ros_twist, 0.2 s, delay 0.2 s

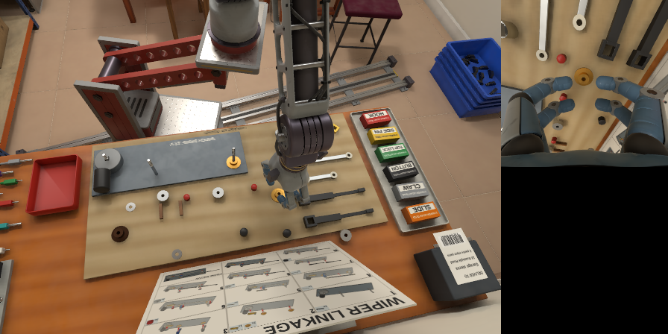R 488 -534 864, 0 0 -100, 57 -82 0, 30, tips 19 -23 131, 18 23 131, -18 23 130, -18 -23 130. Base. Camera 405 -814 1508, 0 46 -89, 99 11 5

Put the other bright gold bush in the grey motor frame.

twist: {linear: {x: 0.000, y: 0.000, z: -0.039}, angular: {x: 0.00, y: 0.00, z: 0.00}}
gripper: {position: 0.036}
thumb: {thumb_x: 0.000, thumb_y: 0.000, thumb_z: 0.000}
index: {index_x: 0.000, index_y: 0.000, index_z: 0.000}
middle: {middle_x: 0.000, middle_y: 0.000, middle_z: 0.000}
ring: {ring_x: 0.000, ring_y: 0.000, ring_z: 0.000}
cmd_vel: {linear: {x: 0.000, y: 0.000}, angular: {z: 0.00}}
